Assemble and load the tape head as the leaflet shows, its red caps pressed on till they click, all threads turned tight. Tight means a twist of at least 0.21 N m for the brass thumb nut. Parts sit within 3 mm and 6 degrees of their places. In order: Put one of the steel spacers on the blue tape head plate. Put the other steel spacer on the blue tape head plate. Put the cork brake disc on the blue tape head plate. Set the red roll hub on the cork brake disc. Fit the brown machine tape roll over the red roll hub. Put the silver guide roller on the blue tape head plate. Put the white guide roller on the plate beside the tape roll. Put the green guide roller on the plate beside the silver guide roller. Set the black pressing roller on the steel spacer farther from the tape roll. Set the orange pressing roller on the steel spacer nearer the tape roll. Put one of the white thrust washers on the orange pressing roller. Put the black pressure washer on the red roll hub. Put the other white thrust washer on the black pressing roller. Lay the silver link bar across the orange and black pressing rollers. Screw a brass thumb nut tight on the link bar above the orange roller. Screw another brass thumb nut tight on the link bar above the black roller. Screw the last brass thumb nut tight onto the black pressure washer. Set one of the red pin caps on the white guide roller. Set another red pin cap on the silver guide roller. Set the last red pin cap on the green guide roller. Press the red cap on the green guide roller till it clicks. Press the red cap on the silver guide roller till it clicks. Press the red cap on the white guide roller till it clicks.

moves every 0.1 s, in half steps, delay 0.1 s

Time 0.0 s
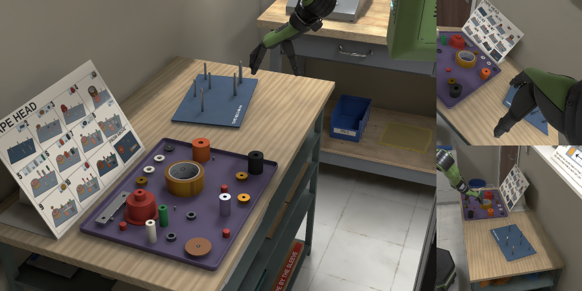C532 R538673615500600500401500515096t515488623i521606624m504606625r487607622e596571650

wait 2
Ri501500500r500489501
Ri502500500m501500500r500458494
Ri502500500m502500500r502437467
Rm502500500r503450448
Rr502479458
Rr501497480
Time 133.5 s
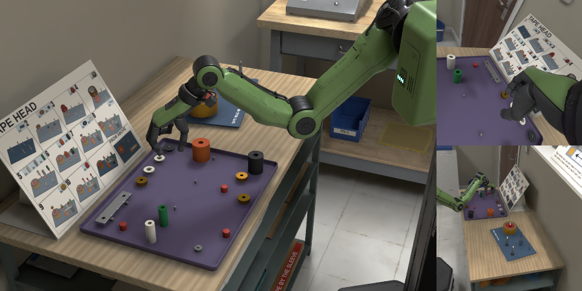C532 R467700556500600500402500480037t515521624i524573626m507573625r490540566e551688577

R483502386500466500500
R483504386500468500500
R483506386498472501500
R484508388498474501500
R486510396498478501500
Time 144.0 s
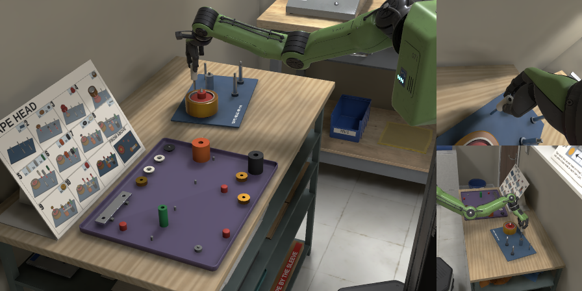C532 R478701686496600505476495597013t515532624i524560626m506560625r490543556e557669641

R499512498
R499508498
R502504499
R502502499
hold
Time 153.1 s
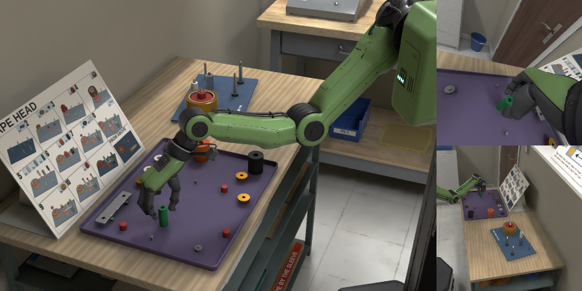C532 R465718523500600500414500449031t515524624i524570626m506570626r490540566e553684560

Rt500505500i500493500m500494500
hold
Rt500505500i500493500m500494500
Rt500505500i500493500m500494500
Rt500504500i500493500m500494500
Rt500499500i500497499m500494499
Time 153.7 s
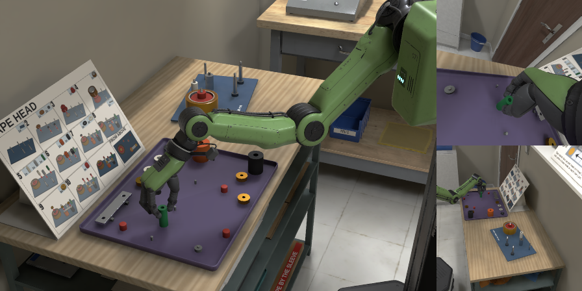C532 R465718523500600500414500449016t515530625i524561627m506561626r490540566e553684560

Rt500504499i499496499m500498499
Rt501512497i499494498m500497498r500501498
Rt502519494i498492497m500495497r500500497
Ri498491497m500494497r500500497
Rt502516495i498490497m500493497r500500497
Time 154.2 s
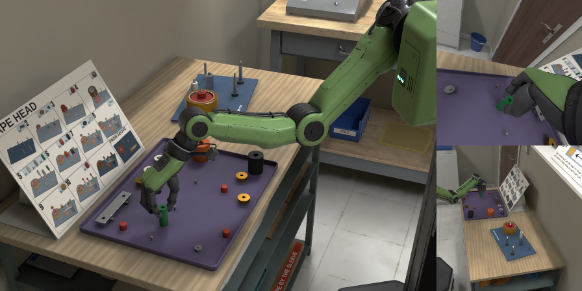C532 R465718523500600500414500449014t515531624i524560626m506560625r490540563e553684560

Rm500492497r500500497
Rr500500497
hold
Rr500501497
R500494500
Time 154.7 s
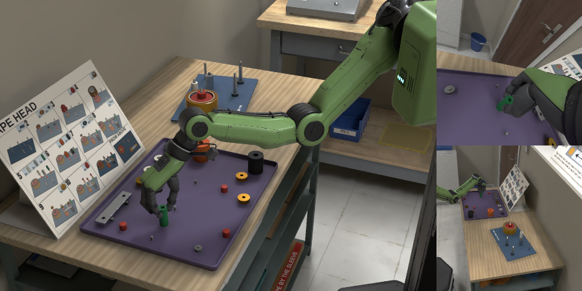C532 R465718523500600500414500449013t514531624i524559626m506560626r490541559e553684560

R500484500
R500468500t503516496r500501498
R501454502500498500500
R503440514500502500500
R505430535500508500500t503516495r500501499
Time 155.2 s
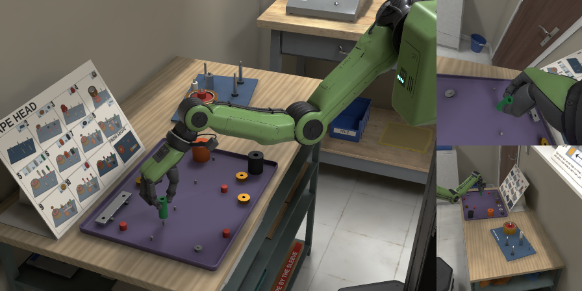C532 R465709524499600500414499449013t515531625i524559626m506560625r490542556e551682560

R507432560500514500500
R509440582502520499500t503517494
R512454594501524497500t503519494i498489496
R512466601499530498500
R514474604500532500500m499492496
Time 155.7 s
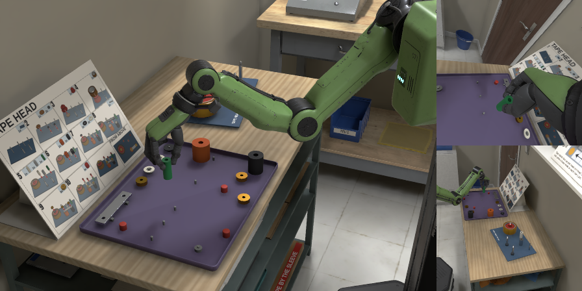C532 R468693548500600499404499470013t515531624i525559626m506560625r490543556e550685570

R512480607502534499500i497489496
R512488605502534499500
R511492603502536499500
R512496601500536500500
R513498598500536500500
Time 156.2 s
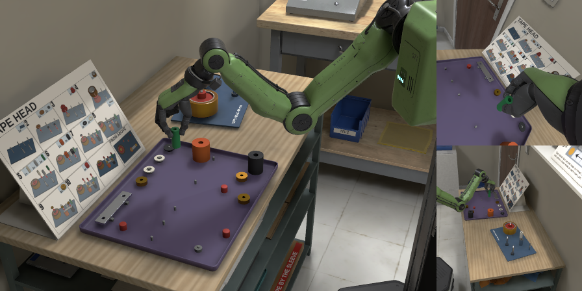C532 R472691573499600500400499499013t515531624i525559626m506559625r490543556e551689587

R512502596501536497500
R511500593502536499500
R510500591500536500500
R512500590500536500500
R511500588502536499500
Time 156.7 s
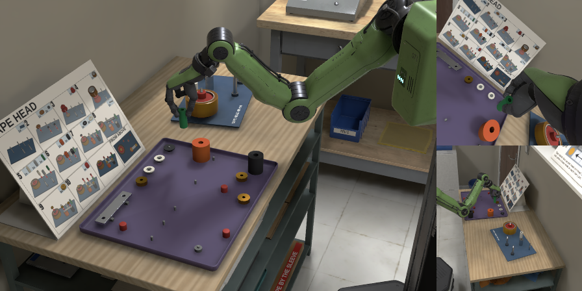C532 R475691600500600500407500536013t515531624i525559626m506559625r490543556e553690604

R511500586502536499500
R512500584500536500500
R511500582500536500500
R511502582500536500500
R511502582502536499500t502518494m500493497
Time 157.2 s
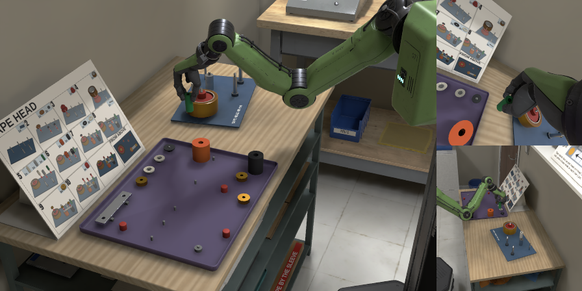C532 R478691620500600500422500563013t515531624i525559626m506559625r490543556e556686618

R510502580502536499500
R511502575500534500500
R510502563500528500500
R507502551502522499500
R505502535502514499500
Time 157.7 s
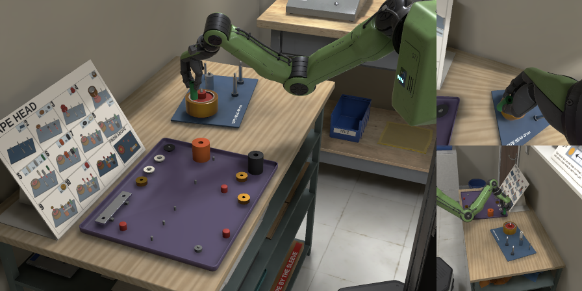C532 R480692638500600500443500582013t515531624i525559626m506559625r490543556e557682628

R504502520500508500500
R502502510500506500500
hold
R503500501
hold
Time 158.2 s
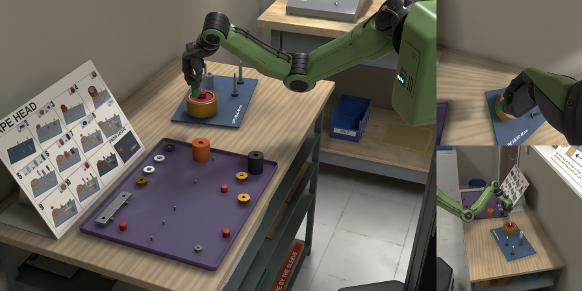C532 R481692641500600500447500585013t515531624i525559626m506559625r490543556e557682629

hold
B502500504
B508500514
R497500499 B517500530
R494502496 B526501545
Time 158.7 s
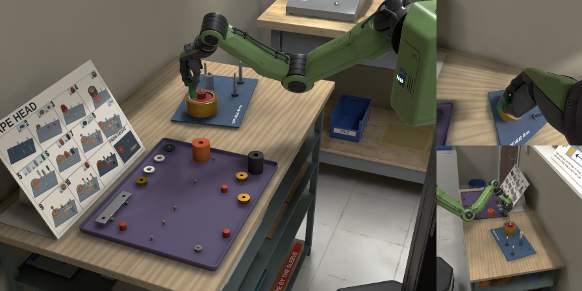C532 R475692634500600500443500582013t515531624i525559626m506559625r490543556e551682625

R493502494 B533502558
R496502495502498499500 B537502565
B540503569
R502498499 B541503571
B540503569
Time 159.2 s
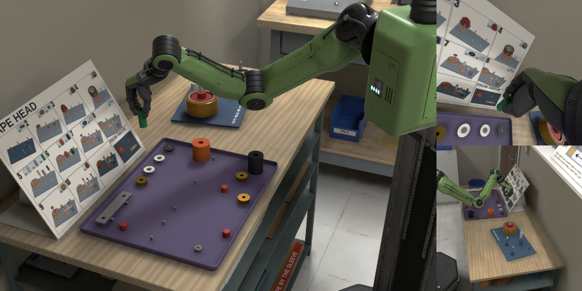C532 R439692585500600500424500565013t515531624i525559626m506559625r490543556e516682596

B536502562
B531502552
B524501541
B516501527
B507500512
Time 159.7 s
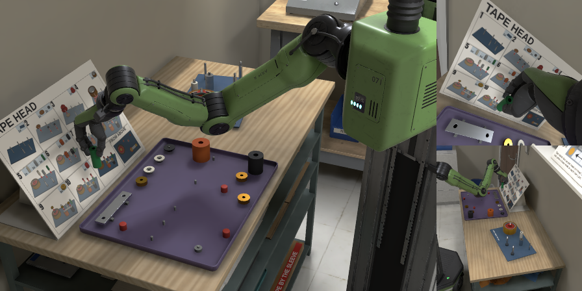C532 R421693545500600501414500550013t515531624i525559626m506559625r490543556e496682570

R502498506498502501500 B497500505
Rt503519494m500494498 B487500507
B478500515
B470500523
R503498497 B461499529
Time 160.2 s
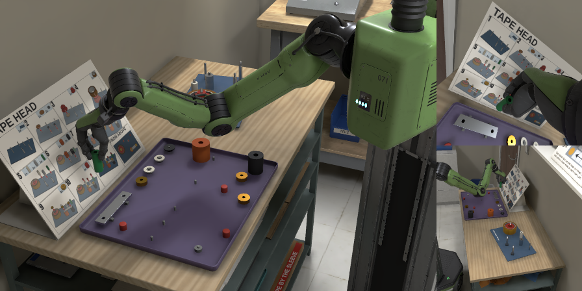C532 R427693543500600500412500548013t515531624i525559626m506560626r490543556e501682571

B454499534
B447498537
B441498540
B436498543
B433497545
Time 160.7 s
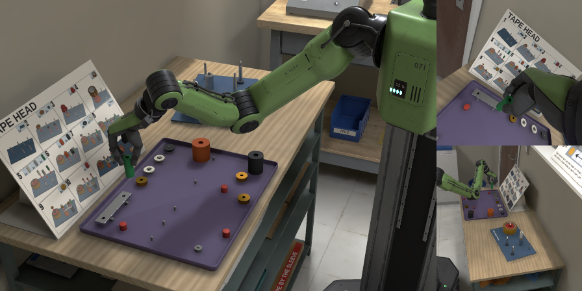C532 R453692538500600500406500534013t515531624i525559626m506560626r490543556e519682575

B431497548
R502498499500498500500 B430497547
B431497546
B432497547
B435497544
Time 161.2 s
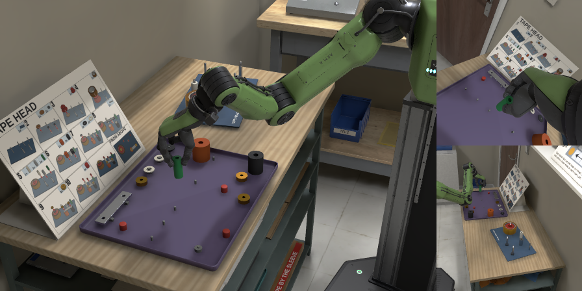C532 R480692536500600500401500517013t515531624i525559626m506560626r490543556e540682585

B438497541
R497502499 B443498537
Rt504519494i497488496m500493497 B450498532
B458498528
B466499523
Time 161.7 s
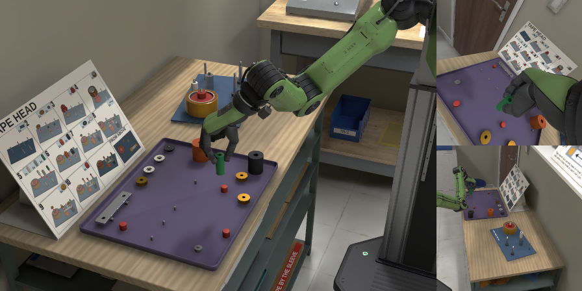C532 R503692539500600500400500503013t515531624i524559626m506560626r490543556e556682595

B474499515
R497502499500502500500 B483499510
R498500501 B492499505
B498499496
B501499486
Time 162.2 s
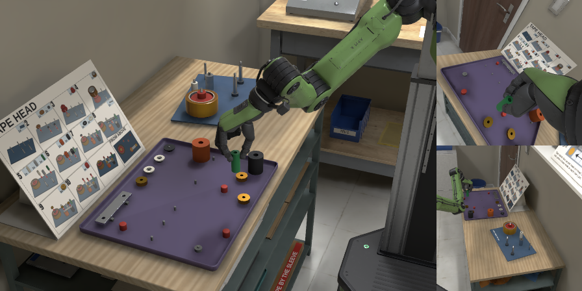C532 R508692542500600500400500501013t515531624i524559626m506560626r490543556e560682600

B501499473
R499500503 B500499461
B499499450
B500499441
R501500502 B500499434
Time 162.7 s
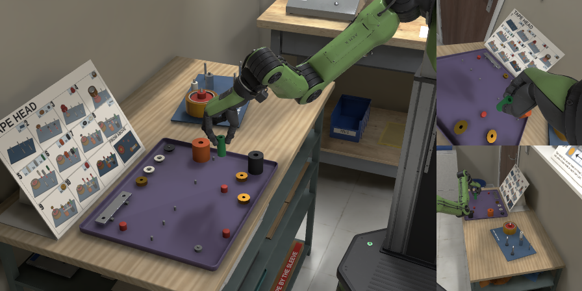C532 R497692567500600500401500517013t515531624i524559626m506560626r490543556e557682617

B500499429
B500499425
R501498502 B500499423
B499499423
B499499425
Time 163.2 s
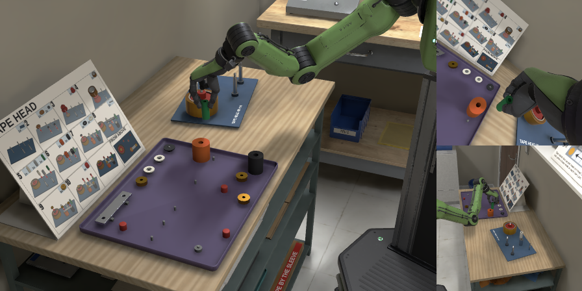C532 R488692617500600500410500543013t515531624i524559626m506560626r490543556e560682648

B500499429
B500499435
B499499444
R501500497 B499499453
B499499463
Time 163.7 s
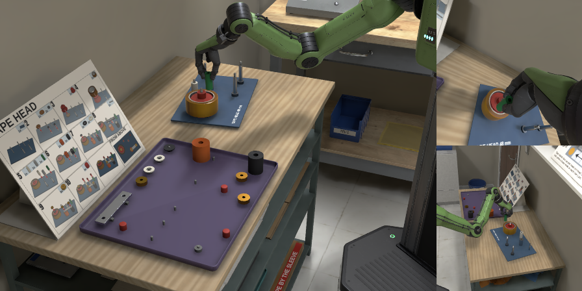C532 R492692661500600500423500564013t515531624i524559626m506560626r490543556e569682672

B499499475
R499500498 B499499487
hold
R501498497
hold
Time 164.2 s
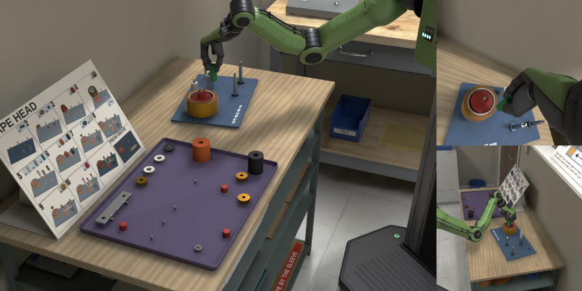C532 R494692667500600500425500567013t515531624i524559626m506560626r490543556e571682677

R500500500
hold
hold
B500500500
R499498509500504500500
R498498522500510500500
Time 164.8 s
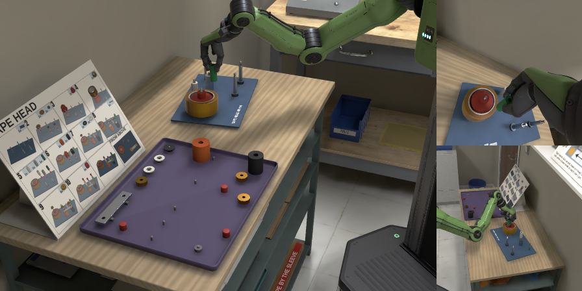C532 R494692668500600500427500568013t515531624i524559626m506560626r490543556e571681677

R494498539500518500500
R490500551500522500500
R488498567500528500500
R489498580500534500500
R487498591500536500500
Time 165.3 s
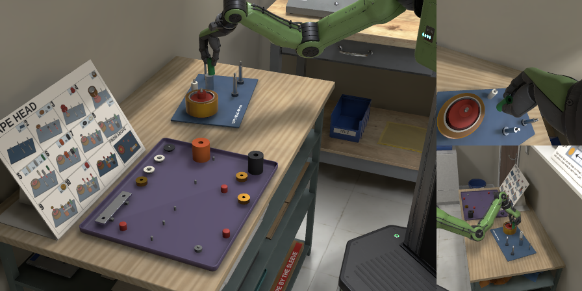C532 R491692685500600500446501584013t515531624i524559626m506560626r490543556e569676682

R485500598500534500500
R485502603503530501500
R487508602503526501500
R487510591501520502500
R490514577500514500500
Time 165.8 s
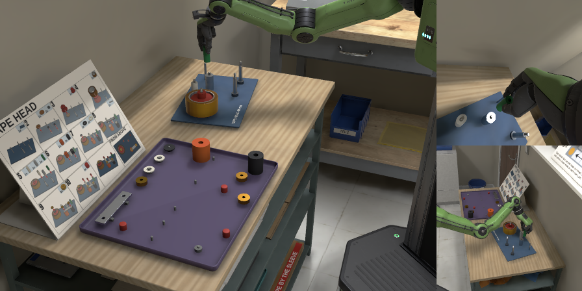C532 R487694709500600500467500594013t515531624i524559626m506560626r490543556e567667689

R492518557500508500500
R496520538503504501500
R498518518501502502500
R500514506
R500508500
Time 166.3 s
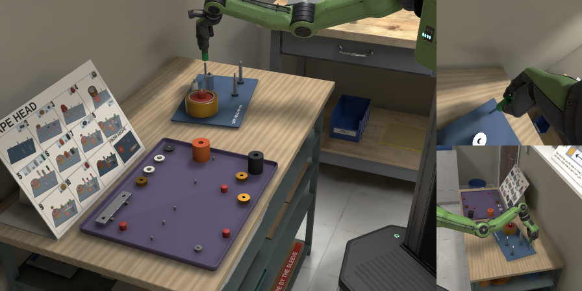C532 R486698718500600500472500596013t515531624i524559626m506560626r490543556e567665691

R501506497
hold
hold
R502498499500500500500
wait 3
R500500500
hold
Rt502518494
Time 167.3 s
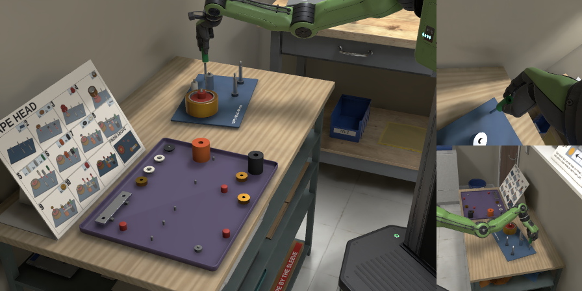C532 R486699718500600500472500596013t515531624i524559626m506560626r490543556e567665691

hold
hold
R502502499501502504500
R501504497502502506500
R502504499502502506500
